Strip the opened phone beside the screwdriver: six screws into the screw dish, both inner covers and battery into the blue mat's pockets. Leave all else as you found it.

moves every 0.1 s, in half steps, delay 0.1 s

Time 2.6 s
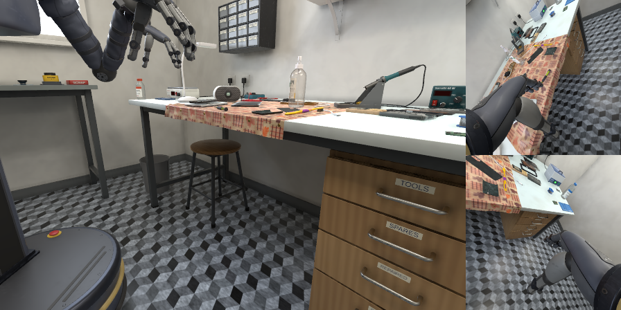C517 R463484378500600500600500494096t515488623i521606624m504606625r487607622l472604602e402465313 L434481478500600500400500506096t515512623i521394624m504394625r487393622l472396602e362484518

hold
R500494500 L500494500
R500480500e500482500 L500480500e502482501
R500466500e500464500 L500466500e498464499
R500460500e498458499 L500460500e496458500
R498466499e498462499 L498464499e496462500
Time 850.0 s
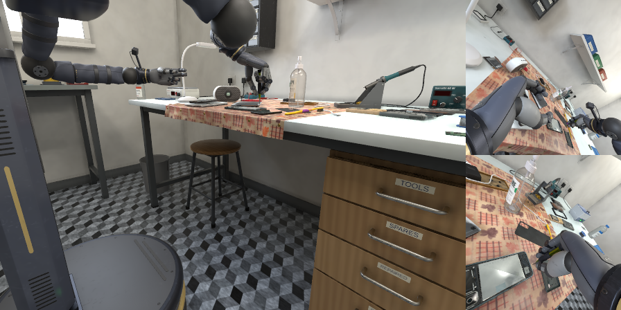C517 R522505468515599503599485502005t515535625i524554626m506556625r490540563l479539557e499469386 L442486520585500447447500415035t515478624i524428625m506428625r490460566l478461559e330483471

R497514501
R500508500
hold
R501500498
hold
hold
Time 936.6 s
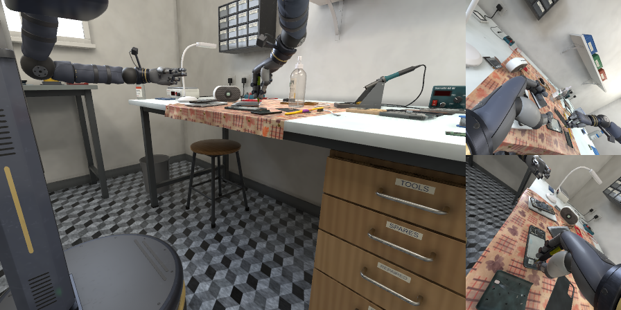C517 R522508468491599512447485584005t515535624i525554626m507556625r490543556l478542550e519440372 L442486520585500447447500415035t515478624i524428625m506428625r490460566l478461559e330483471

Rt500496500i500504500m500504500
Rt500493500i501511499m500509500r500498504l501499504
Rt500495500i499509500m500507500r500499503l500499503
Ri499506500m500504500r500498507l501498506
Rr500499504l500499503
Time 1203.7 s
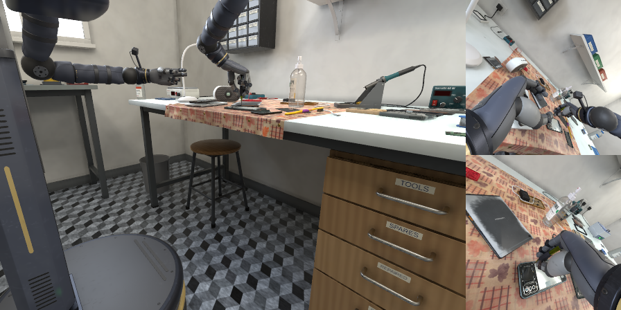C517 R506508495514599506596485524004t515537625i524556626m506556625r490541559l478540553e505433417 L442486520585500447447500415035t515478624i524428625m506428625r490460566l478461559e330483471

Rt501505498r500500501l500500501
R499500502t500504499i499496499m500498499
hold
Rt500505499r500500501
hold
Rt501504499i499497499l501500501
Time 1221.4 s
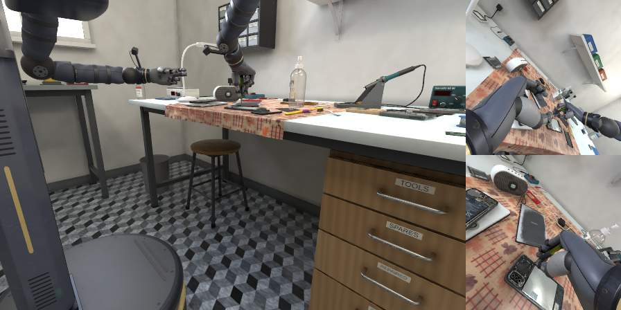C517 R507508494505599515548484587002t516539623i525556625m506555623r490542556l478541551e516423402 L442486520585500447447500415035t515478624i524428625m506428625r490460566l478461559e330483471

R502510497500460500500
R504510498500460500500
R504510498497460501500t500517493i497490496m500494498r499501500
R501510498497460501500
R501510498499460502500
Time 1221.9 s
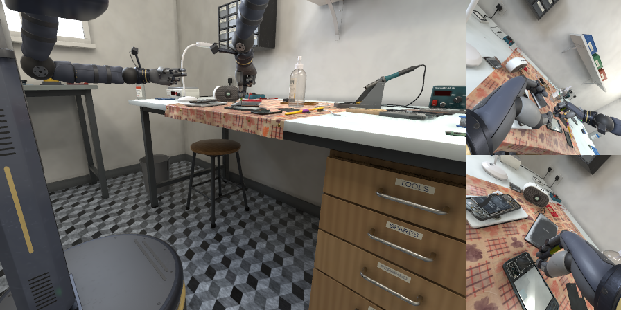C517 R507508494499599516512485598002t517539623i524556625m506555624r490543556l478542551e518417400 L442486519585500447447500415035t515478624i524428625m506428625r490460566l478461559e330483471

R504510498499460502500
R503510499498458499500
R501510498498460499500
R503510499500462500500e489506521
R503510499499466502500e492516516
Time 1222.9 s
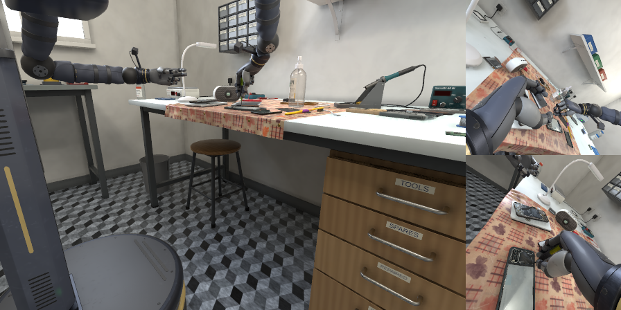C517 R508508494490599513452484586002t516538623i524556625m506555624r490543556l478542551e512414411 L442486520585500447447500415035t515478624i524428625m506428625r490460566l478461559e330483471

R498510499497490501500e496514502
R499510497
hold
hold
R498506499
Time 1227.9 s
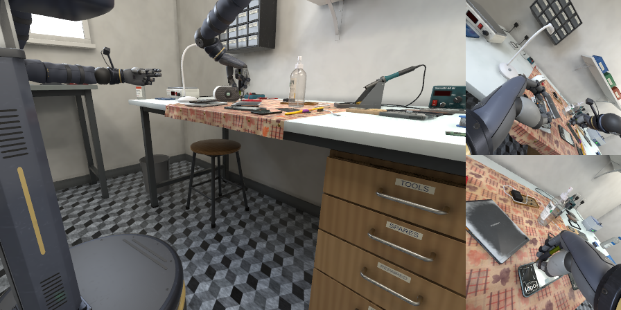C517 R505503496514599505598486513003t516538624i525557626m506556625r490543556l478542551e512426428 L413486528595500468468500405035t515478624i524428625m506428625r490460566l478461559e315483455

R505500492500502500500 L508500498
R503500495
hold
hold
hold
Re502512494
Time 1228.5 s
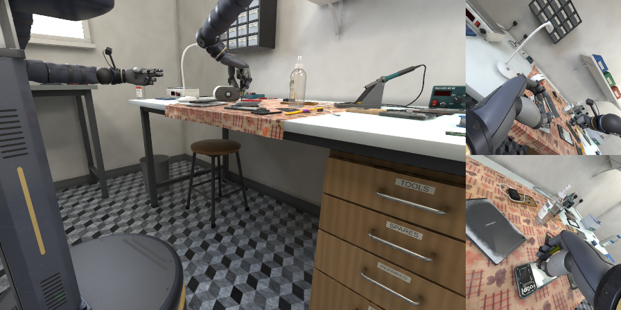C517 R506503494514599505598486511003t516538624i525557626m506556625r490543556l478542551e514426427 L415486528594500467467500406035t515478624i524428625m506428625r490460566l478461559e316483455

Re502540482
Re501560472
Re497564472
Re493562474
Re487562475
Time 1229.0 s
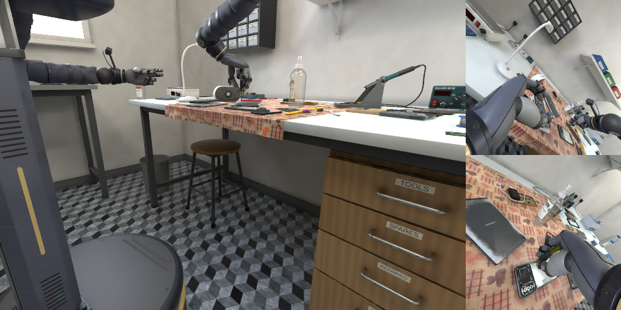C517 R506503494513599505598486512003t516538624i525557625m506556625r490543556l478542551e513437422 L415486528594500467467500406035t515478624i524428625m506428625r490460566l478461559e316483456

Re484560478
Re478560479
Re474558481
Re471556482
Re468556484
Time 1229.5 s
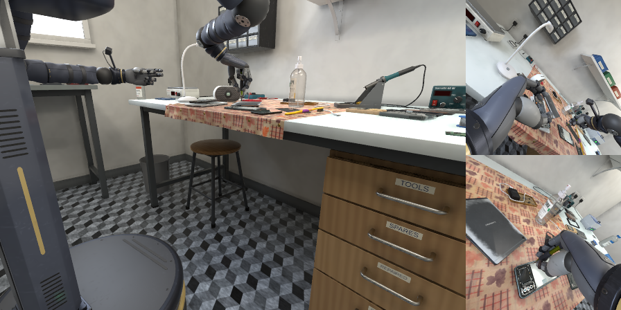C517 R506503494513599504598486511003t516538624i525557625m506556625r490543556l478542551e508453416 L415486528594500467467500406035t515478624i524428625m506428625r490460566l478461559e316483455

Re474540488
hold
hold
hold
R499504502500504500500
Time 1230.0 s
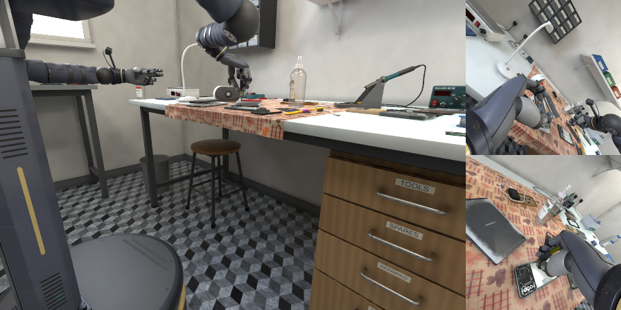C517 R506503494514599505598486511003t516538624i525557625m506556625r490543556l478542551e503462413 L415486528594500467467500406035t515478624i524428625m506428625r490460566l478461559e316483456

R499510502500508500500
R499512502500508500500i499496499m500496498r500500501l501500501
R499512502500508500500
R500512504500508500500
R500510504500508500500i498495498m500498499
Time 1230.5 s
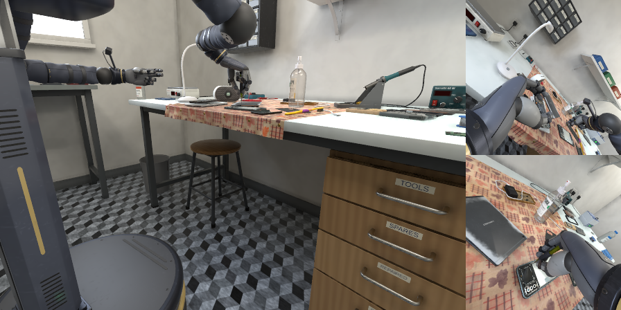C517 R506505495514599504599486506003t516538624i525557626m506556625r490543557l478542552e501463415 L415486528594500467467500406035t515478624i524428625m506428625r490460566l478461559e316483455

R499508502500506500500t500506498
R499506502
R500504500500502500500
Rt500507498m500497499
hold
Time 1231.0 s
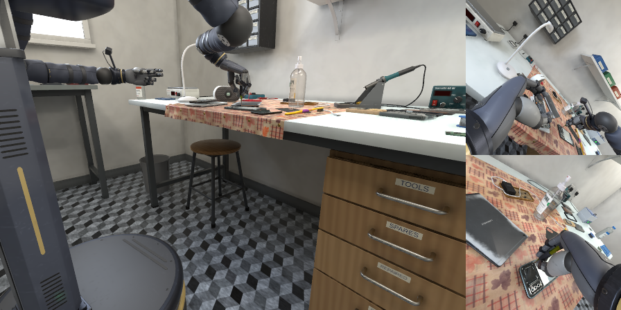C517 R506508495514599503599486501003t516538624i524557626m506556625r490543557l478542552e499464417 L415486528594500467467500406035t515478624i524428625m506428625r490460566l478461559e316483455

Rt500508498r500500499
Rl500500499
hold
Rt500506498m500498499
Rt500504498i499496499r500500501l501500501
Rr500499502l501499502
Rt500504499
Rt500506498i499495498
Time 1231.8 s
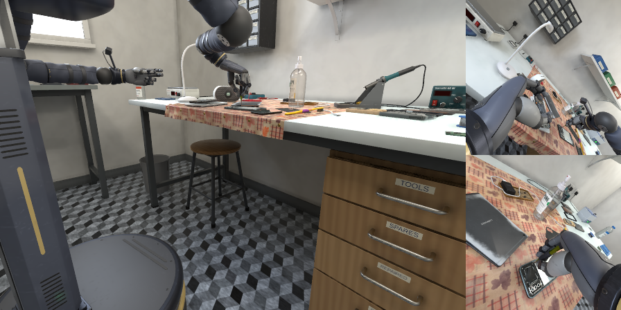C517 R506508495514599503599486501004t515538624i524557626m506556625r490542558l479541553e499464417 L415486528594500467467500406035t515478624i524428625m506428625r490460566l478461559e316483455

Rt500509498i498494498m500497499
Rt500508497r500501499l500501499
R503500499t500507498r500501498
Ri499495498
R500500500t500506498m501498499
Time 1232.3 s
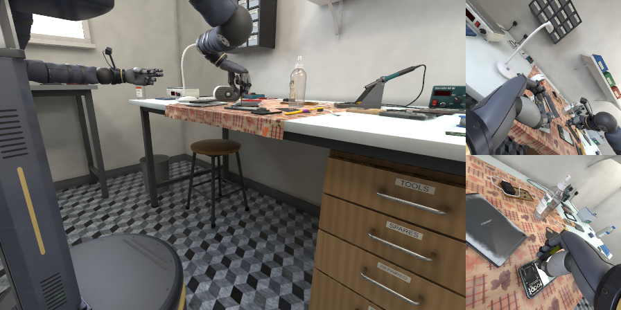C517 R506508495514599503599486501003t515538624i524557626m505556625r490542557l478541552e499464417 L415486528594500467467500406035t515478624i524428625m506428625r490460566l478461559e316483455

R498502499r500500501
R500504500t500505498i499496499l500499501
hold
Rt500507498i499495499m500497499
R500502500l501500500
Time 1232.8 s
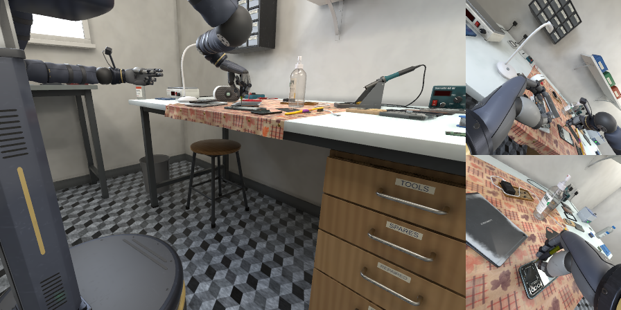C517 R506508495514599503599486501004t515538624i525556626m506556625r490542558l478541553e499464417 L415486528594500467467500406035t515478624i524428625m506428625r490460566l478461559e316483455

Rt501509498i498495498r500500499l501501499
Rr500500498
Rt501508497l500501499
Rt500506498
Rt500504499i499496499m500499499r500500501l500499501
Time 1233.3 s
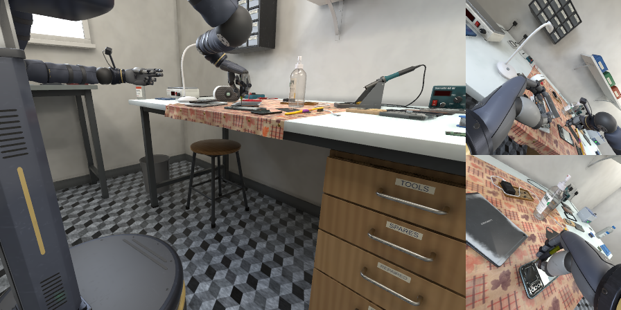C517 R506508495514599503599486501003t516538624i524557626m506556625r490542557l478542552e499464417 L415486528594500467467500406035t515478624i524428625m506428625r490460566l478461559e316483455

Rt500505499m500498499r500500502
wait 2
R501510498t500504499m500498500l501500501
R501518498t500503499i499497499m500499500r500499502
R501518498t500502499l500500502
R501518498r500499503l500499502
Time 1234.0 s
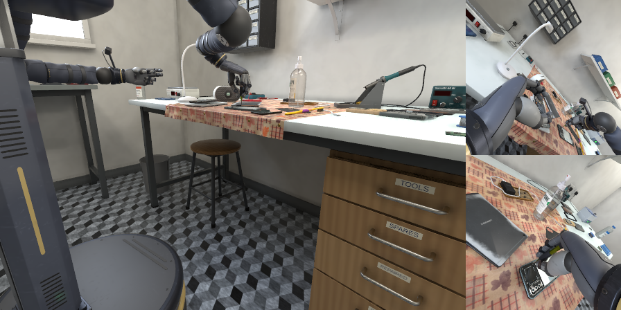C517 R506508495515599504599485501004t515538625i524556626m506556625r490542560l479541554e499464416 L414486527594500467467500406035t515478624i524428625m506428625r490460566l478461559e316483455

Ri499498499l500499502
Rt501504499i499497499
Rt501507498i499496499m500498499
Rt501509497i499495498m500497498r500501498l500501498
Rm500497499r500500497l501501498
Rl501501498
Rt501511497i498494498m500496499r499501497l500501498
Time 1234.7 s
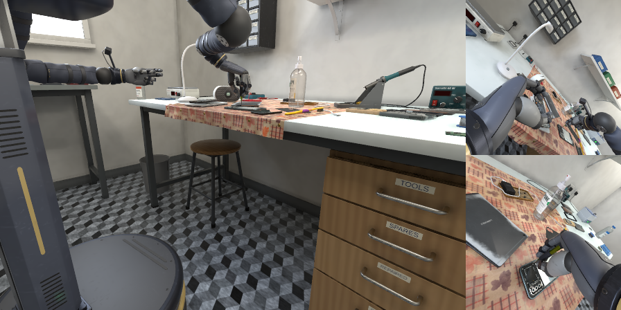C517 R506508495515599504599485501003t515538624i524556625m506556625r490541559l479540554e499464416 L414486527594500467467500406035t515478624i524428625m506428625r490460566l478461559e316483455

Rt501512496i498493498m500495498r499501497
Rl500501498
Rt501511496m500496498r500501498
Rt501509497i498494498
Rt501508498i499495498m500497499l500500499
Rt501507498m500498499
hold
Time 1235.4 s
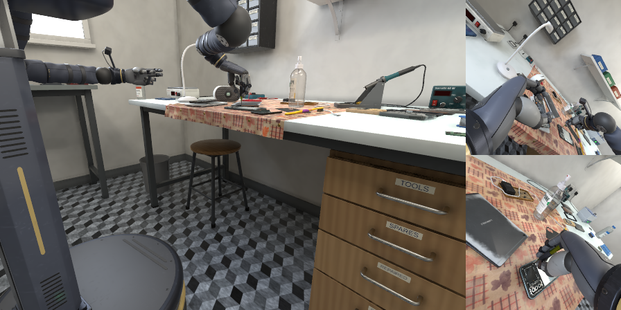C517 R506508495515599504599485501003t515538624i524556626m506556625r490543556l478542551e499464416 L414486527594500467467500406035t515478624i524428625m506428625r490460566l478461559e316483455

R502518497499494502500t501507498i499496499r500500501l501500501
R500518496499490502500t501506498
R500516496497486501500t501507498
R502518497497482501500t500506498
R502518497499476502500r500499501l500499501
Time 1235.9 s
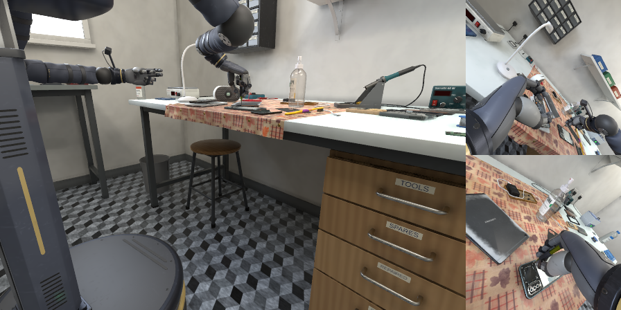C517 R506508495515599505598485509003t516538624i525556626m506556625r490543557l479542552e500464415 L414486528594500467467500406035t515478624i524428625m506428625r490460566l478461559e316483455

R500516496499472502500
R500516496499470502500t499506498
R500518496496466502500i498495498
R500518496496462502500e528486463
R502516497499460502500e529484462
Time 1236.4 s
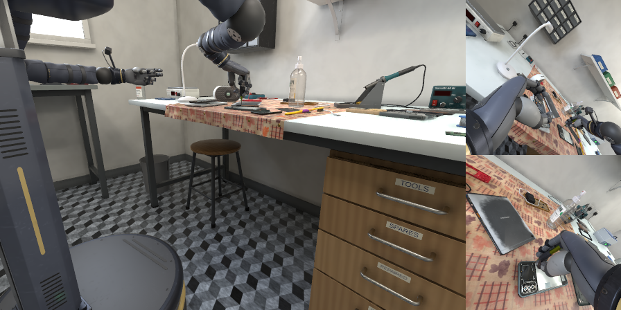C517 R506508495513599508592485536003t517538624i525557626m506556624r490542558l478541553e506462407 L414486527594500467467500406035t515478624i524428625m506428625r490460566l478461559e316483456

R503516495499460502500t499508497i498494498m500498499e526486460
R502518494499460502500t500510497i498494498m500496499r500501499l500501499e525486461
R502518494499460502500i498493498r500501498
R503516495497460501500t500511496i498492497m500496498
R503518495497462501500l500500499
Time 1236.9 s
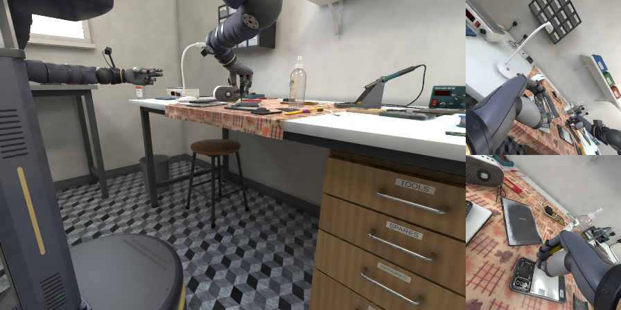C517 R506508494509599513572485568003t516538624i524557626m506556625r490543557l478542552e514457397 L414486527594500467467500406035t515478624i524428625m506428625r490460566l478461559e316483456

R503518495497462501500t499509497i499494498m500497499
R503516495499460502500t499508497
R503516495498460503500t499510497i499493498
R505518496497460501500t499509497
R505518496497460501500e518468488
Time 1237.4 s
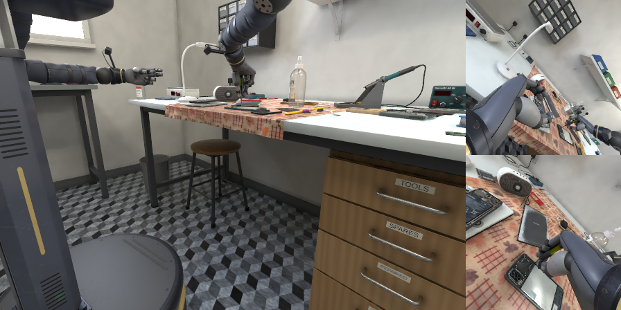C517 R507508494504599515543485589003t515538624i525556626m505556625r490543556l478542551e519451390 L414486527594500467467500406035t515478624i524428625m506428625r490460566l478461559e316483456

R503518495497462501500t499508498i498495498
R503518495497462501500t499506498i498496498m501498499l501500500
R503518495496460502500t499505498m501499499r500500501l501500501
R503518495496460502500t499504499i499497499r500500502
R505518496497460501500t501506498i499496499m500497499r500499502l501499502
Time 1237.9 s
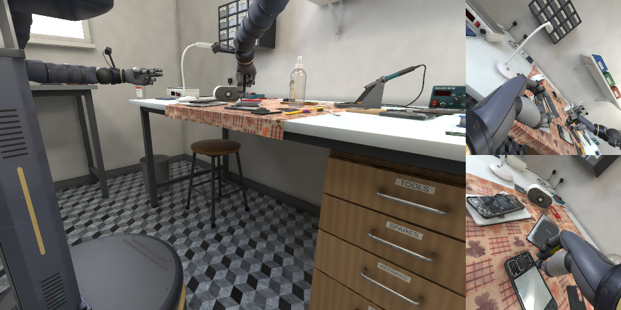C517 R507508494499599515507486599004t515538624i524556626m506557625r490543557l478541552e523442388 L414486527594500467467500406035t515478624i524428625m506428625r490460566l478461559e316483456

R505518496497460501500t501510497i498494498m500495498
R505518496497462501500t501512496i498493497m500494498r500500499l500500499
R505518496497464501500t501510497m500495498
R505518496497464501500i499494498
R504518498497462501500r499501499l500501499
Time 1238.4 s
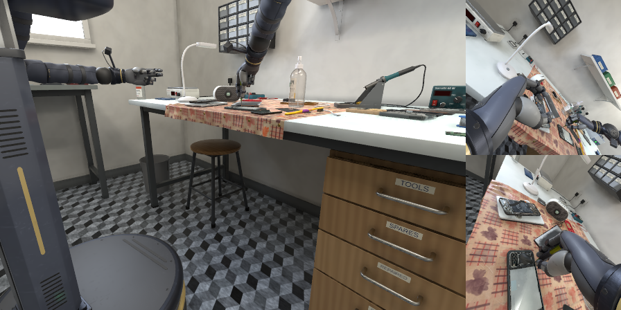C517 R508508494494599513472486595003t516539624i524557626m506556625r490542557l478541552e526432393 L414486528594500467467500406035t515478624i524428625m506428625r490460566l478461559e316483456

R502518497497462501500t499509497m500497499
R501518498497462501500t498508497
R501516498499466502500t497507498m500498499
R499516497500470500500t497506498i498494498
R499516497498474499500m500499499l501499501
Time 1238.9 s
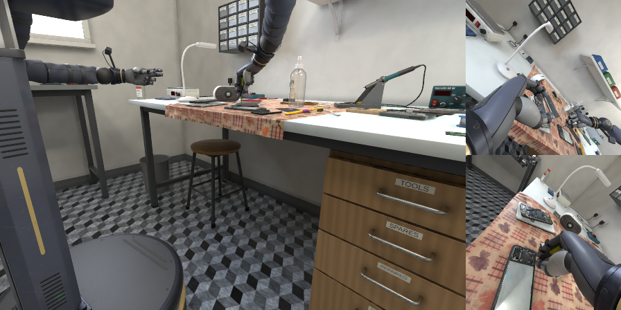C517 R508508494489599511443485581003t516538624i525557626m506556625r490543556l478542551e523440396 L414486528594500467467500406035t515478624i524428625m506428625r490460566l478461559e316483456

R501516498497478501500t499506498r500500501
R501518498497482501500t501505498r500499501
R501516498498484499500t501506498m500497499l500500501e494502520
Rt501508498m500496499
Rt501511497i498493498m500495498
